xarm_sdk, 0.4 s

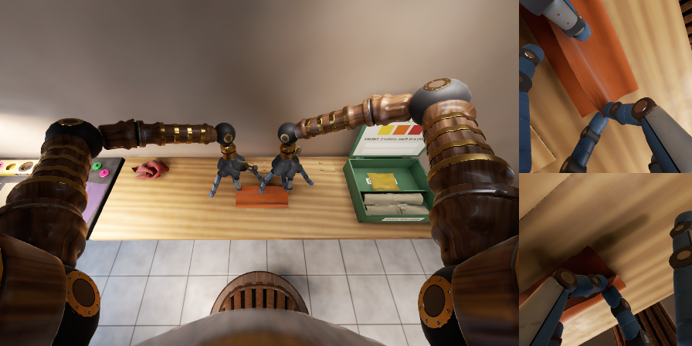R 570 -122 62, -27 -4 -96, -95 -17 27, 0, tips 0 -10 175, 124 0 174, 0 7 174, -115 0 177. L 571 102 62, -25 -10 -96, -90 -33 27, 0, tips 0 9 176, 115 0 177, -1 -9 177, -124 0 174. Base. Head 0 56. Camera 110 0 872, 55 0 -83, 0 -100 0
right.set_servo_cartesian([570.1, -121.8, 61.9, 164.3, 0.1, -80.0])
right.set_gripper_position(0)
right.move_thumb(0.0, -10.0, 175.3)
right.move_index(124.1, 0.0, 174.1)
right.move_middle(-0.4, 7.1, 174.0)
right.move_ring(-115.1, 0.1, 176.8)
left.set_servo_cartesian([571.1, 102.2, 62.2, 164.2, -0.2, -69.8])
left.set_gripper_position(0)
left.move_thumb(0.0, 8.9, 176.4)
left.move_index(115.2, 0.0, 177.0)
left.move_middle(-1.4, -9.1, 176.5)
left.move_ring(-124.3, 0.0, 174.0)
base.move(0.0, 0.0, 0.0)
head.move(-0.1, 56.0)

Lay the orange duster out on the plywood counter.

right.set_servo_cartesian([592.4, -122.2, 36.6, 161.5, -0.3, -80.0])
right.set_gripper_position(1)
right.move_thumb(0.0, 2.4, 166.4)
right.move_index(129.2, 0.0, 170.7)
right.move_middle(0.1, -11.1, 160.3)
right.move_ring(-115.2, 0.1, 176.7)
left.set_servo_cartesian([592.9, 102.1, 36.6, 161.2, -0.2, -70.0])
left.move_thumb(0.0, -6.2, 166.6)
left.move_index(115.3, 0.0, 176.9)
left.move_middle(0.1, 15.0, 159.4)
left.move_ring(-129.5, 0.0, 170.9)
base.move(0.1, 0.0, 0.0)
